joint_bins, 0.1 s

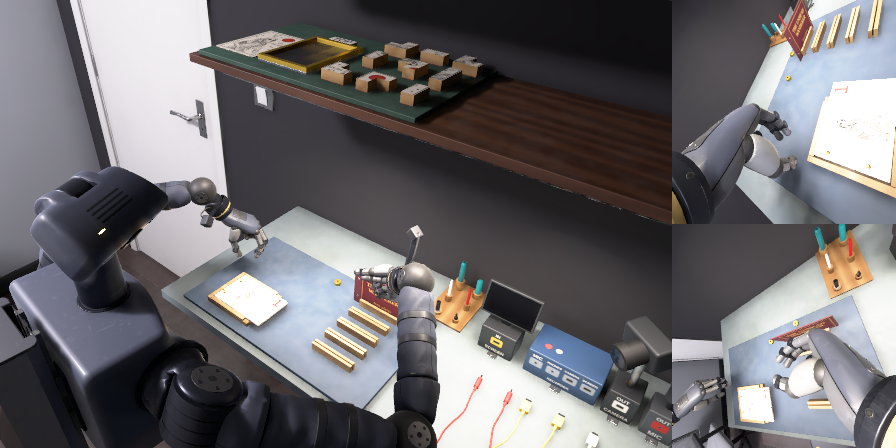R joints 64 44 -54 92 93 -62 85, 596 -89 204, -18 92 -34, 78 -8 -62, 18, tips 15 30 125, 24 63 125, 6 63 125, -10 40 66, -21 39 59. L joints 58 67 -58 108 81 -58 -3, 525 273 102, 0 0 -100, -77 64 0, 32, tips 15 -23 125, 24 -70 125, 6 -70 125, -10 -40 67, -21 -39 59. Torso joints 658. Base. Camera -145 -678 1002, 60 56 -57, 69 -72 3

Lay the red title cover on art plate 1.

122 130 135 121 134 135 104 47 128 128 128 128 128 128 128 128 128 128 128 128 128 128 128 128 128 128 128 128 128 128 86 128 128 128 128 128 128 128 128 128 128 128 128 128 128 128 128 128 128 128
